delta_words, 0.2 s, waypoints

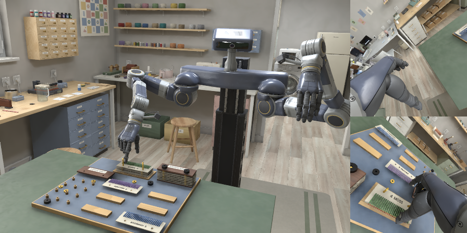R -177 553 1224, 0 100 0, -36 0 -93, 64, tips 15 -8 124, 15 97 125, 6 44 75, -10 40 66, -21 39 59. L 431 270 977, 0 100 0, 36 0 93, 96, tips 15 12 123, 21 -106 124, 4 -106 125, -13 -107 122, -28 -104 102. Base. Camera 1482, 1 29 96, 100 -3 0

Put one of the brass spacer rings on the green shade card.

R left 40 down 9 near 28 close 15t500512500i500488493m500500501r500500499l499500500 L left 1
